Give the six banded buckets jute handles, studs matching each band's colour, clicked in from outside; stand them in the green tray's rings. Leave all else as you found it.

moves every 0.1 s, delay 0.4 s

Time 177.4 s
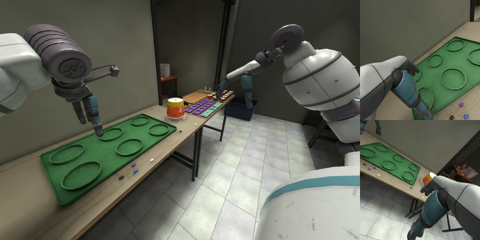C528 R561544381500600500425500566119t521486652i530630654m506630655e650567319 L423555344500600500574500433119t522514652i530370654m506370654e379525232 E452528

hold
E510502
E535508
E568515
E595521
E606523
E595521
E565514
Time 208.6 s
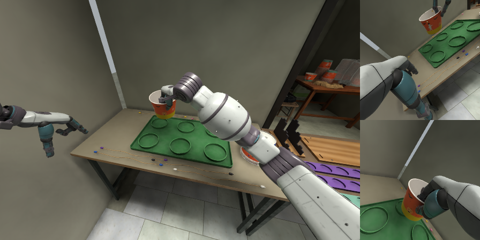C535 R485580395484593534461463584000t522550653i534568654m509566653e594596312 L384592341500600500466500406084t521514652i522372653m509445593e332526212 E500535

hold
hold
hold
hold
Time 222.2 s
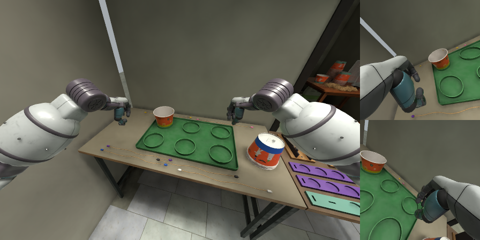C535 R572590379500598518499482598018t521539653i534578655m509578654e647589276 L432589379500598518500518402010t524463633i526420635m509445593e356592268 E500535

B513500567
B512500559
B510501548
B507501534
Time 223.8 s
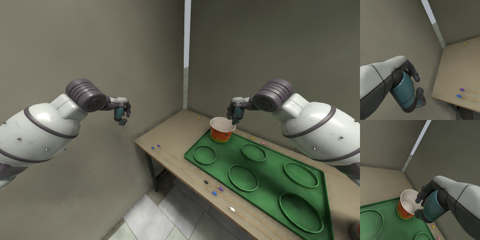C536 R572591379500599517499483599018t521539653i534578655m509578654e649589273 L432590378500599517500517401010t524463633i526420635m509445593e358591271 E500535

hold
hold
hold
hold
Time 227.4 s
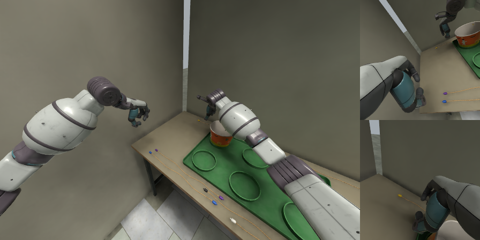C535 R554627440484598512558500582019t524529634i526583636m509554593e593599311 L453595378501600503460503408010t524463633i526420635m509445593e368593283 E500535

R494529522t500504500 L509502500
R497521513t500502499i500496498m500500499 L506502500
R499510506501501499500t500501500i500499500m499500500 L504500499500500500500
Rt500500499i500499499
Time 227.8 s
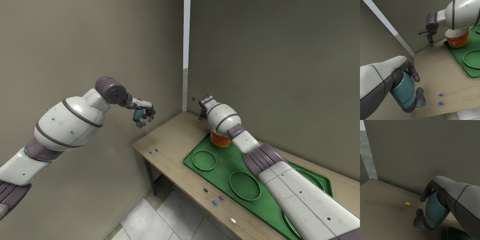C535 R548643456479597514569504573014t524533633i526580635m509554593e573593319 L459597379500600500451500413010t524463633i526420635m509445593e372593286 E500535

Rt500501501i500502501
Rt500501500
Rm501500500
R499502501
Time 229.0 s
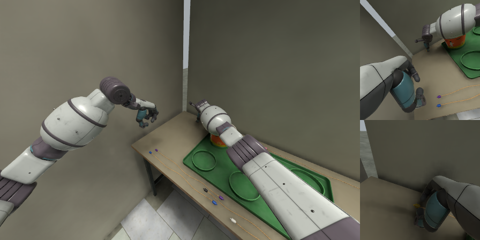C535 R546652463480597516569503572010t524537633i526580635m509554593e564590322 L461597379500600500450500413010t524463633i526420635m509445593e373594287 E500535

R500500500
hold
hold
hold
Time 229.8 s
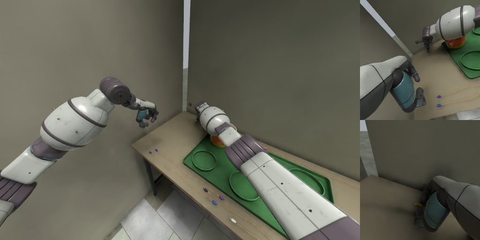C535 R546654463480597516569503572010t524537633i526580635m509554593e563590322 L461597379500600500450500413010t524463633i526420635m509445593e373594287 E500535

R499500501i501495500
Rt500504500
Rt500503500i501495500
Ri501495500
Rt500502500i500495500
Rt500503500i500495500
Rt500504500i500495500
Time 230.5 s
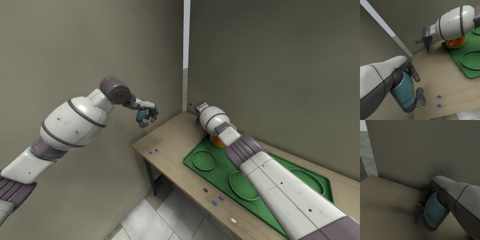C535 R545654463480597516570503572004t524541633i527575635m509554593e562589322 L461597379500600500450500413010t524463633i526420635m509445593e373594287 E500535

Rt500501499i500498499
Rt501504497i501496497m500500497
Rt501508496i502493495m500499496
Rt501508496
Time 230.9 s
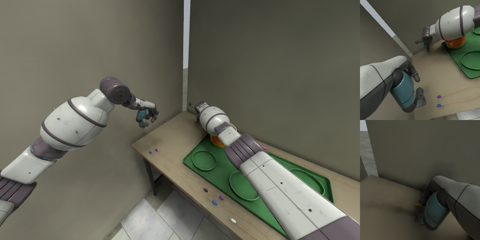C535 R545654463480597516569503572000t524543633i527570636m509554593e562589322 L461597379500600500450500413010t524463633i526420635m509445593e373594287 E500535

Rt501509496i502492496m500500496
Ri501492496m500500496
Rm500500496
R501496499t501508497m500500496 L500499500501500501500
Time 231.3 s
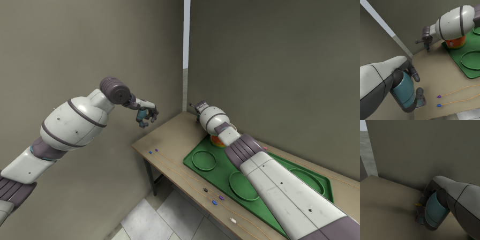C535 R545654463480597516570503572000t525544633i528569635m509554590e562589322 L461597379500600500450500413010t524463633i526420635m509445593e373594287 E500535

R502491498 L501498500502501502500
R503480495m500500496 L502496499503502503500
R501468491500499501500 L502494498504502505500
R498456485501499502500m500501497 L502493498505502506500
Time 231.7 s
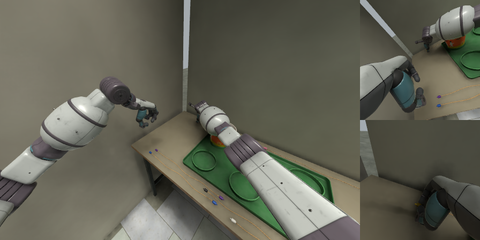C535 R545654463480597516569503572000t524544632i528568635m509554585e563590322 L461597379500600500450500413010t524463633i526420635m509445593e373594287 E500535

R496448479501500502500 L503493498506503507500
R495443474503500505500e535511488 L503492499506503507500
R495442471506500510500m500501498e538514484 L502492499506502507500
R497444469509500513500e536518480 L503493498506502507500
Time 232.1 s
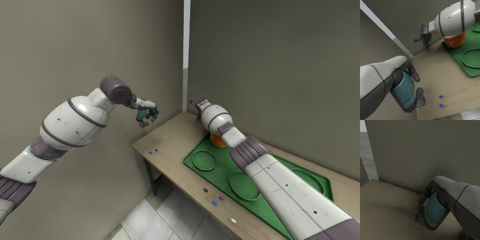C535 R546643460479596516569503572000t524544633i528569635m509554581e572593319 L462595378494600505448502414010t524463633i526420635m509445593e373592288 E500535

R498443469510500515500e532518479 L503492498506503507500
R498443468511500517500e528518480 L503492498506503507500
R498443468511500517500e523517480 L502494499506503507500
R498443468511500517500e518516482 L502493499506503507500
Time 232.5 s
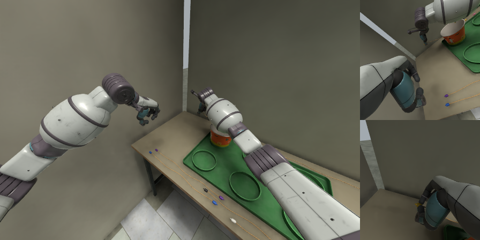C535 R544619449470592524569503572000t524544633i528568635m509555579e587600313 L462592378484598514445504417010t524463633i526420635m509445593e373590290 E500535

R497443469512500517500e514514484 L502492499506503507500
R497445470512500517500e510514486 L502494498506503507500
R497443472512500516500e506511489 L502493499506502506500
R498442477512500516500e500508493 L502494499506502506500
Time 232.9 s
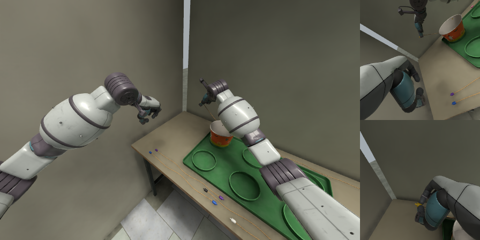C535 R542594436451578539568507573000t524544633i528568635m509556578e597607305 L463589378475594524441505420010t524463633i526420635m509445593e373588291 E500535

R499440484512500517500e495504498 L502493499507503506500
R499439491512500517500e491500504 L502493498507503506500
R498439496512500516500e487498509 L502493498506503506500
R492441496512501514500e482496512 L502493499507503506500
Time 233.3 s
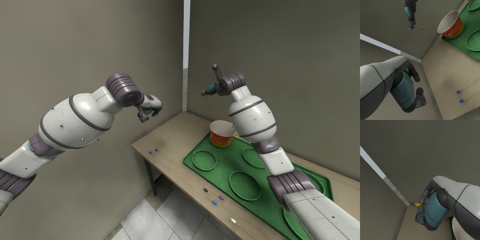C535 R540568424435556552567509574000t524544633i528568635m509556578e600612300 L463585378468589533437506422010t524463633i526420635m509445593e373586292 E500535

R482445491511501513500e477496513 L502494499507503506500
R469451485509500511500 L501494499507502506500
R459455480507500509500 L501493498507502506500
R453458477506501508500 L501493498507503506500
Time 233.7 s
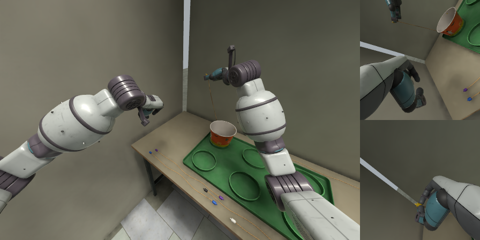C535 R539541421425530559565512575000t524544633i528569635m509556578e595611303 L464582378462581543433508426010t524463633i526420635m509445593e372585292 E500535

R451459476507501508500e475487515 L502494499507503506500
R451459476507500507500e494477516 L503495499507503506500
R453459477506500507500e496472517 L504496498507503506500
R453459476506500508500e494468518 L505498498508503506500
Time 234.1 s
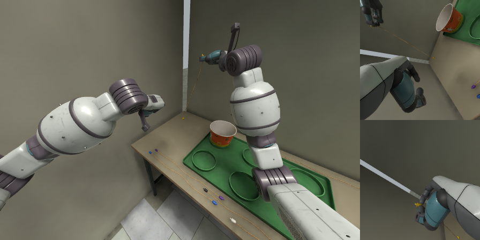C535 R526520414423511562563513576000t524544633i528569635m509556578e581609309 L465579377456573553430509429010t524463633i526420635m509445593e372584292 E500535

R451459476506500507500e496463519 L505500498508503506500
R451460476506500507500e496459520 L506502498508503506500
R452459476506499507500e493456520 L507502498509503506500
R454462478506499507500e489456518 L507502497509504506500
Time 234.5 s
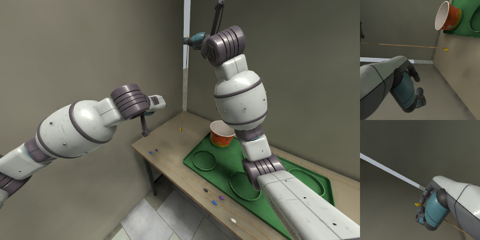C535 R505502404423497563563513577000t524544633i528569635m509556578e577597317 L466576377453562562426510433010t524463633i526420635m509445593e371583292 E500535

R457463479506500506500e477465514 L507501497509504505500
R465471483504500505500e471478510 L506502498509503505500
R475480488503499504500e476488506 L506503498509503506500
R488490495 L506503498508503506500
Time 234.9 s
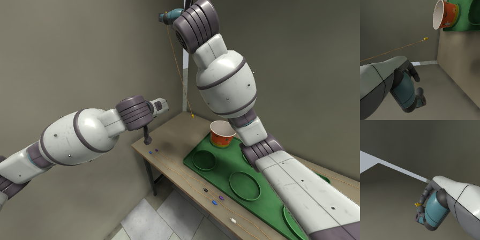C535 R484483393424483563561512578000t524544633i528568635m509556578e574579325 L468576377450550571422511438010t524463633i526420635m509445593e371585291 E500535

R498496498 L507501499508503505500
L506501499506503504500
R501500500 L504501499504502503500
L502501499503501502500
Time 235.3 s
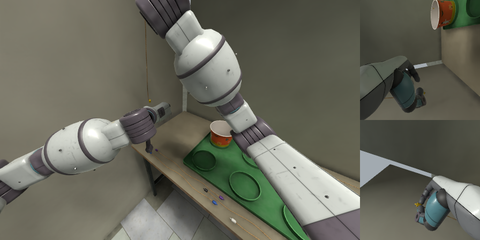C535 R471472387425474561560512579000t524544633i528568635m509556578e564572328 L471576376450536579419512443010t524463633i526420635m509445593e371587289 E500535

L500501500
hold
hold
hold
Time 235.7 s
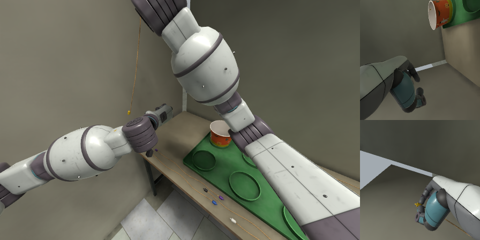C535 R471471387425474561560512579000t524544633i528568635m509556578e564572328 L473576376451526583416512447010t524463633i526420635m509445593e370589288 E500535

hold
R500500500500501500500
hold
hold
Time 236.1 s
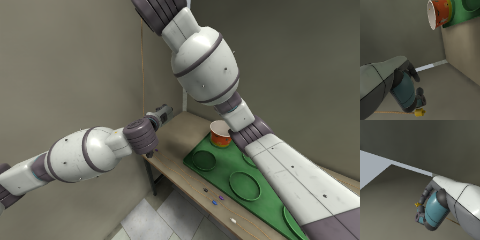C535 R471472387425474561560512579000t524544633i528568635m509556578e564572328 L473576376451525584416512447010t524463633i526420635m509445593e370589288 E500535

hold
hold
hold
hold
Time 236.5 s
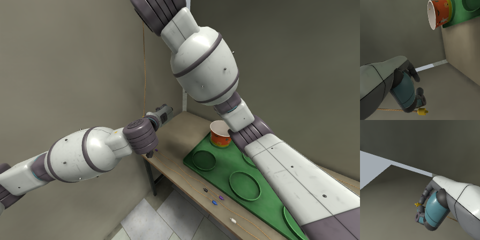C535 R471472387426474562561512578000t524544633i528568635m509556578e564572328 L473576376451525584416512447010t524463633i526420635m509445593e371589288 E500535

hold
hold
hold
hold
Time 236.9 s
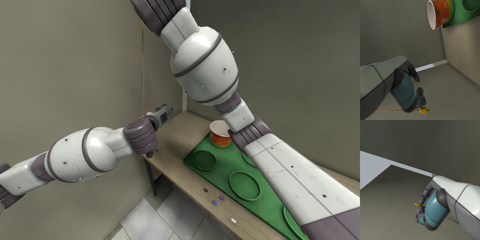C535 R471472387426474562561512578000t524544633i528569635m509556578e564572328 L473576376451525584416512447010t524463633i526420635m509445593e370589288 E500535

hold
hold
hold
hold
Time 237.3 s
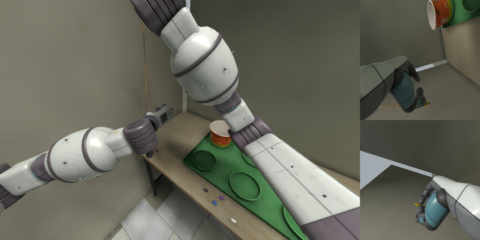C535 R471472387426474562561512578000t524544633i528569635m509556578e564572328 L473576376451526584416512447010t524463633i526420635m509445593e370589288 E500535

hold
hold
hold
hold
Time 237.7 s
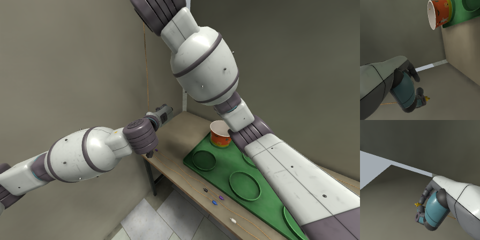C535 R471472387426474562561512578000t524544633i528569635m509556578e564572328 L473576376451526584416512447010t524463633i526420635m509445593e370589288 E500535

hold
hold
hold
hold
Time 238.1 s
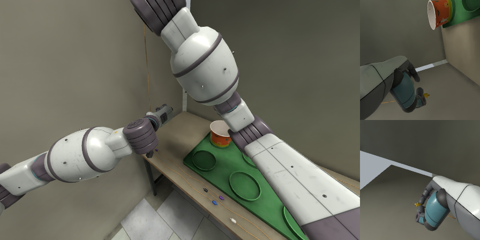C535 R471472387426474562561512578000t524544633i528569635m509556578e564572328 L473576376451526584416512447010t524463633i526420635m509445593e370589288 E500535

hold
hold
hold
hold
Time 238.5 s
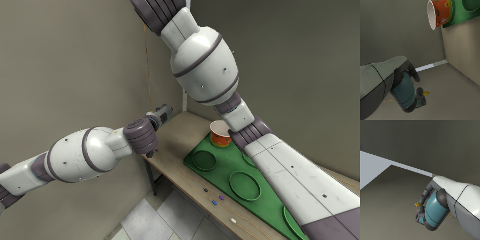C535 R471472387426474562561512578000t524544633i528568635m509556578e564572328 L473576376451526584416512447010t524463633i526420635m509445593e370589288 E500535

hold
hold
hold
hold
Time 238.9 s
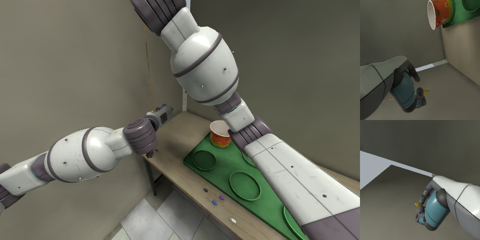C535 R471472387426474562561512578000t524544633i528569635m509556578e564572328 L473576376451526584416512447010t524463633i526420635m509445593e370589288 E500535

hold
hold
hold
hold
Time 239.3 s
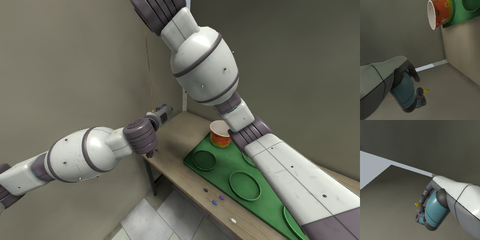C535 R471472387426474562561512578000t524544633i528569635m509556578e564572328 L473576376451526584416512447010t524463633i526420635m509445593e370589288 E500535

hold
hold
hold
hold
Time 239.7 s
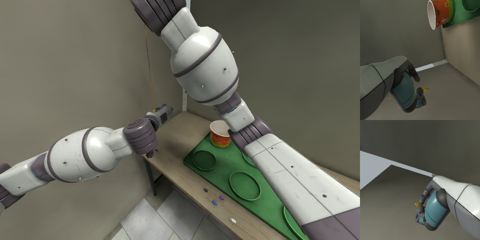C535 R471472387426474562561512578000t524544633i528569635m509556578e564572328 L473576376451526584416512447010t524463633i526420635m509445593e370589288 E500535

hold
hold
hold
hold
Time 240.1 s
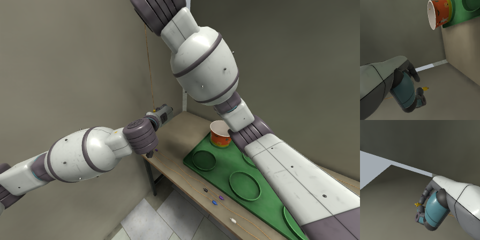C535 R471472387426474562561512578000t524544633i528569635m509556578e564572328 L473576376451526584416512447010t524463633i526420635m509445593e370589288 E500535

hold
hold
hold
hold
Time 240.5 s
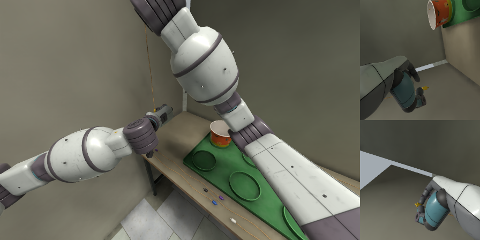C535 R471472387426474562561512578000t524544633i528568635m509556578e564572328 L473576376451526584416512447010t524463633i526420635m509445593e370589288 E500535

hold
hold
hold
hold
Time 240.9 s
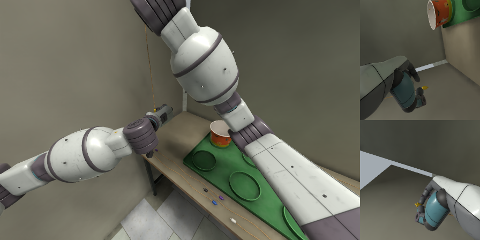C535 R471472387426474562561512578000t524544633i528569635m509556578e564572328 L473576376451526584416512447010t524463633i526420635m509445593e370589288 E500535

hold
hold
hold
hold
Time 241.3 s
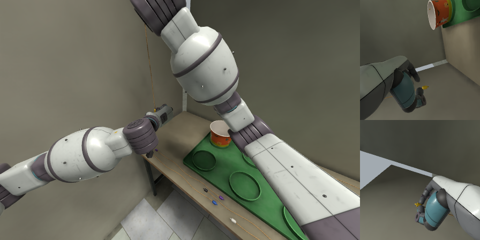C535 R471472387426474562561512578000t524544633i528569635m509556578e564572328 L473576376451526584416512447010t524463633i526420635m509445593e370589288 E500535

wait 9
L498501505
L497502510
L495503516
L494503519e498495500
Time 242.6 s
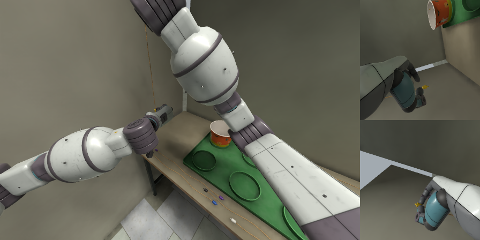C535 R471472387426474562561512578000t524544633i528569635m509556578e564572328 L473576376451526584416512447010t524463633i526420635m509445593e370589288 E500535

L495503518
L496502514
L497502510
L498501507
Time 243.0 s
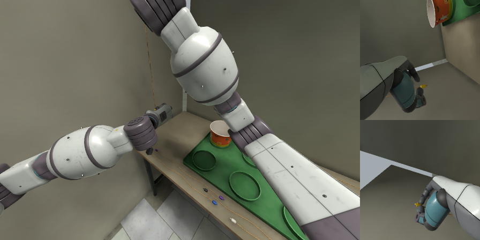C535 R471472387426474562561512578000t524544633i528569635m509556578e564572328 L471577382451526583416512447010t524463633i526420635m509445593e370588288 E500535

hold
hold
hold
hold
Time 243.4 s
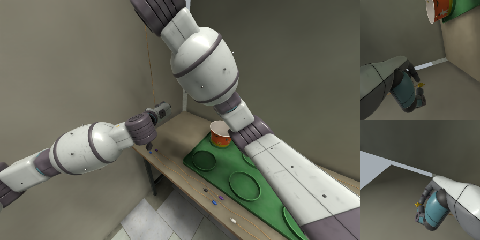C535 R471472387426474562561512578000t524544633i528569635m509556578e564572328 L470578387451526583416512447010t524463633i526420635m509445593e370588288 E500535

L501500500t500496500i500503500
L502499500t500495500i500505500
hold
Lt500497500i501505500
Li501505500
Lt500498500i501505500
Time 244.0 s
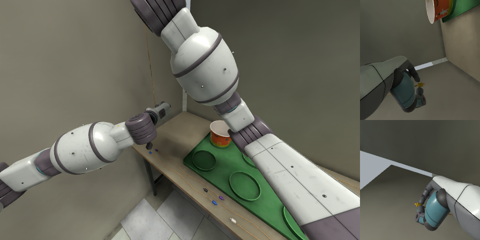C535 R471472387426474562561512578000t524544633i528569635m509556578e564572328 L470578387451526584416512447006t524461633i526423635m509445593e370588289 E500535

Lt500497500i500505500
Lt500500499i500501499
Lt501496497i501504497m500500497
Lt501493496i501506495m500501496
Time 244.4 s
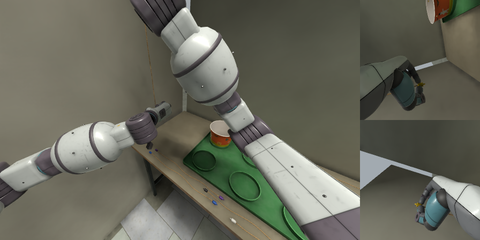C535 R471472387426474562561512578000t524544633i528569635m509556578e564572328 L470578387451526584416512447000t524458633i527428636m509445593e370588289 E500535

Li501507496
Lt501492497i501508497m500500496
Lm500500496
Lm500500496
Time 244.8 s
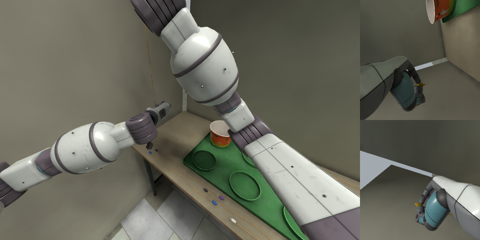C535 R471472387426474562561512578000t524544633i528569635m509556578e564572328 L470578387451526584416512447000t524457632i527430634m509446591e370588289 E500535

Lt501492497m500500496
Lm500500496
hold
Lm500500496
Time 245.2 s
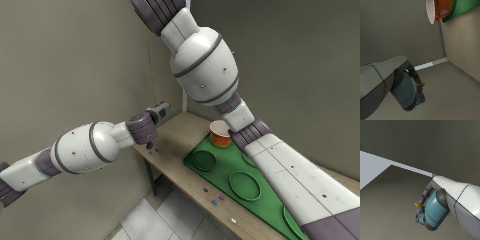C535 R471472387426474562561512578000t524544633i528569635m509556578e564572328 L470578387451526584416512447000t524457632i527431635m509446586e370588289 E500535

hold
R500502500 L500500500499500500500
R503508504499498498500 L500499498497499499500m500498498
R508517509497497496500 L501497495495497497500
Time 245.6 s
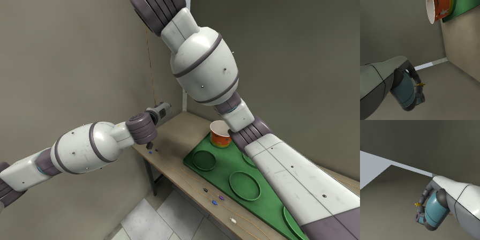C535 R471472387426474562561512578000t524544633i528569635m509556578e564572328 L470578387451526584416512447000t524456633i527431635m509446582e370588289 E500535

R517529517494495492500e530509494 L502498491491494494500
R524539523491493488500e544508491 L503501487488491491500
R531544527490491485500e552505489 L503504484485489489500
R533547527490489484500e554503487 L502506483483488487500
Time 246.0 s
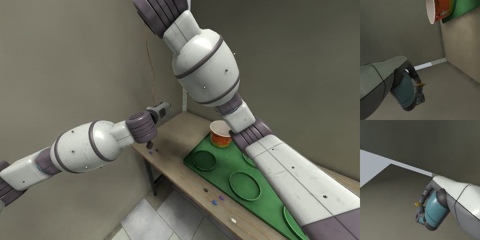C535 R472475388424477560559512580000t524544633i528568635m509556578e567574327 L470578386450530582417512445000t524456633i527431635m509444579e371587290 E500535

R533550523490489483500e553501485 L501505485483488486500
R531551517490489482500e550498483 L501503489484487485500
R531552510491489481500e547497482 L500504492484487484500
R532553504492489481500e544497481 L499504496485487483500
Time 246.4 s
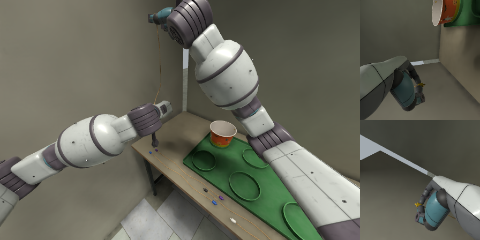C535 R483494398415500552552512585000t524544633i528569635m509556578e586577323 L471580379447553566428512432000t524456633i527431635m509444578e377589295 E500535

R532554497492489480500e542498480 L499504500486488482500
R530553490493489480500e539497480 L499504503487488482500
R528551482494489481500e537498479 L499505506488488483500
R527549477495490481500e535499478 L498505509489488483500
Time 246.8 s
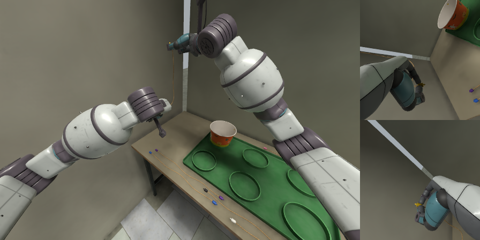C535 R495518403412529537541510591000t524544633i528569635m509556578e606577316 L471583374453578541444510418000t524456633i527431635m509444578e384592299 E500535

R527548473496490481500e533499477 L498505510491489483500
R526548471496490482500e531499476 L498505511492489482500
R525548472497490482500e529499476 L498505511493489482500
R525548475498490481500 L497506509493489482500
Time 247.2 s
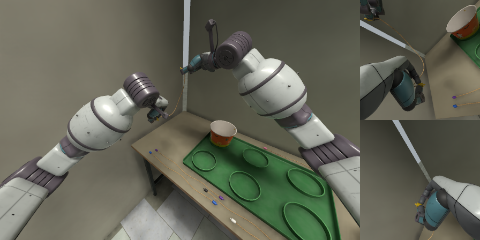C535 R508541395419555521530508595000t524544633i528569635m509556578e622577306 L472586376471594519461507408000t524456633i527431635m509444578e389597300 E500535

R526552481498490480500 L497507505494489481500
R527552488499489480500 L497507502495489479500
R526552493500489481500 L497508499496489479500e500523482
R524548496501490482500 L497507497496489481500
